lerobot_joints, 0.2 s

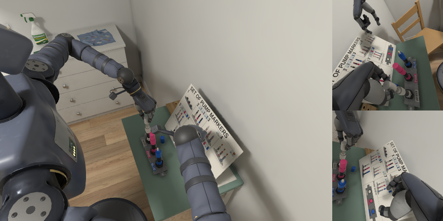R joints 79 42 -89 117 58 -56 37, 485 -52 262, 0 0 -100, 71 71 0, 28, tips 15 17 124, 15 77 125, 7 43 74, -10 40 66, -21 39 59. L joints 59 72 -84 124 75 -40 -9, 406 202 189, 0 0 -100, -50 87 0, 9, tips 15 -30 124, 16 -63 125, 6 -45 63, -10 -43 56, -22 -42 51. Torso joints 823. Camera 243 -423 929, 26 63 -73, 91 -41 -3
{"right_j1.pos": 78.6, "right_j2.pos": 42.1, "right_j3.pos": -89.3, "right_j4.pos": 117.1, "right_j5.pos": 57.8, "right_j6.pos": -56.5, "right_j7.pos": 37.2, "right_grip.pos": 29, "right_thumb_x.pos": 14.7, "right_thumb_y.pos": 16.8, "right_thumb_z.pos": 124.1, "right_index_x.pos": 15.1, "right_index_y.pos": 76.6, "right_index_z.pos": 125.3, "right_middle_x.pos": 6.6, "right_middle_y.pos": 43.2, "right_middle_z.pos": 74.0, "right_ring_x.pos": -9.7, "right_ring_y.pos": 40.0, "right_ring_z.pos": 65.9, "right_little_x.pos": -21.4, "right_little_y.pos": 39.4, "right_little_z.pos": 59.2, "left_j1.pos": 59.4, "left_j2.pos": 71.8, "left_j3.pos": -83.9, "left_j4.pos": 123.9, "left_j5.pos": 74.6, "left_j6.pos": -39.7, "left_j7.pos": -9.0, "left_grip.pos": 9, "left_thumb_x.pos": 15.3, "left_thumb_y.pos": -29.9, "left_thumb_z.pos": 124.2, "left_index_x.pos": 15.8, "left_index_y.pos": -62.7, "left_index_z.pos": 125.4, "left_middle_x.pos": 6.5, "left_middle_y.pos": -44.8, "left_middle_z.pos": 62.7, "left_ring_x.pos": -10.5, "left_ring_y.pos": -43.4, "left_ring_z.pos": 55.5, "left_little_x.pos": -22.0, "left_little_y.pos": -42.2, "left_little_z.pos": 50.6, "t1.pos": 823.2}

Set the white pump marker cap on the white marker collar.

{"right_j1.pos": 78.6, "right_j2.pos": 42.1, "right_j3.pos": -89.3, "right_j4.pos": 117.2, "right_j5.pos": 57.7, "right_j6.pos": -56.5, "right_j7.pos": 37.2, "right_grip.pos": 29, "right_thumb_x.pos": 14.8, "right_thumb_y.pos": 16.9, "right_thumb_z.pos": 124.1, "right_index_x.pos": 15.2, "right_index_y.pos": 76.7, "right_index_z.pos": 125.3, "right_middle_x.pos": 6.6, "right_middle_y.pos": 43.2, "right_middle_z.pos": 74.1, "right_ring_x.pos": -9.7, "right_ring_y.pos": 40.0, "right_ring_z.pos": 66.0, "right_little_x.pos": -20.9, "right_little_y.pos": 39.5, "right_little_z.pos": 58.4, "left_j1.pos": 58.4, "left_j2.pos": 71.6, "left_j3.pos": -84.3, "left_j4.pos": 123.3, "left_j5.pos": 73.8, "left_j6.pos": -38.7, "left_j7.pos": -9.3, "left_grip.pos": 0, "left_thumb_x.pos": 17.0, "left_thumb_y.pos": -45.3, "left_thumb_z.pos": 119.7, "left_index_x.pos": 17.7, "left_index_y.pos": -48.4, "left_index_z.pos": 120.8, "left_middle_x.pos": 6.5, "left_middle_y.pos": -45.0, "left_middle_z.pos": 63.4, "left_ring_x.pos": -10.7, "left_ring_y.pos": -43.7, "left_ring_z.pos": 55.3, "left_little_x.pos": -21.6, "left_little_y.pos": -42.2, "left_little_z.pos": 50.6, "t1.pos": 823.2}
